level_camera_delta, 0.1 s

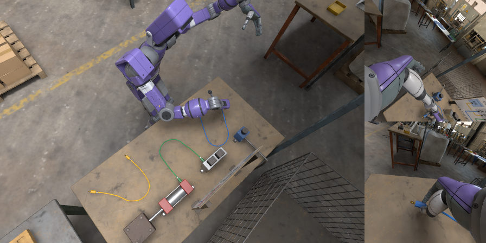R 348 1304 695, -6 97 25, 98 0 21, 3, tips 15 33 124, 17 59 126, 6 45 62, -10 43 56. L 455 890 964, -8 45 -89, -94 -33 -8, 96, tips 15 12 123, 21 -106 124, 4 -106 125, -13 -107 122. Base. Camera 1404, 6 92 40, 100 -6 0

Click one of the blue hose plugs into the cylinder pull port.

R479456485481515497497t503528489i504472486m500500500r500500500 L500500500 B500500500
